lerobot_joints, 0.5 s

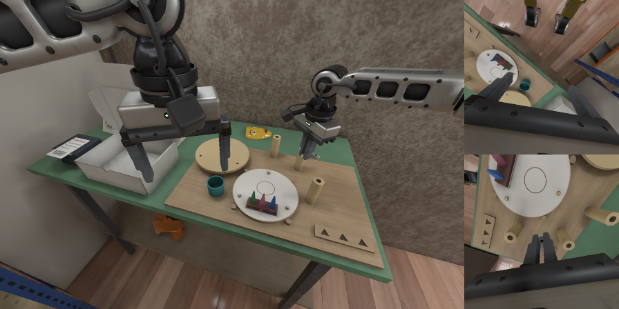R joints 105 56 -110 93 -82 82 -64, 474 -316 147, 0 0 -100, 99 15 0, 9. L joints 105 17 -80 106 -72 100 -89, 341 10 282, 0 0 -100, 0 100 0, 110. Torso joints 400. Base. Camera 123 -18 483, 75 -16 -64, -21 -98 0
{"right_j1.pos": 104.8, "right_j2.pos": 56.4, "right_j3.pos": -110.1, "right_j4.pos": 92.6, "right_j5.pos": -82.3, "right_j6.pos": 82.2, "right_j7.pos": -64.1, "right_grip.pos": 8, "left_j1.pos": 105.3, "left_j2.pos": 17.4, "left_j3.pos": -79.5, "left_j4.pos": 105.8, "left_j5.pos": -71.5, "left_j6.pos": 100.1, "left_j7.pos": -88.7, "left_grip.pos": 100, "t1.pos": 399.8, "forward.pos": 0.0, "left.pos": 0.0, "turn_left.pos": 0.0}

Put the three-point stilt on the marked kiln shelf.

{"right_j1.pos": 99.8, "right_j2.pos": 42.9, "right_j3.pos": -111.0, "right_j4.pos": 96.8, "right_j5.pos": -84.4, "right_j6.pos": 75.1, "right_j7.pos": -41.3, "right_grip.pos": 0, "left_j1.pos": 105.2, "left_j2.pos": 17.5, "left_j3.pos": -79.6, "left_j4.pos": 105.9, "left_j5.pos": -71.7, "left_j6.pos": 100.0, "left_j7.pos": -88.7, "left_grip.pos": 100, "t1.pos": 401.2, "forward.pos": 0.0, "left.pos": 0.0, "turn_left.pos": 0.0}
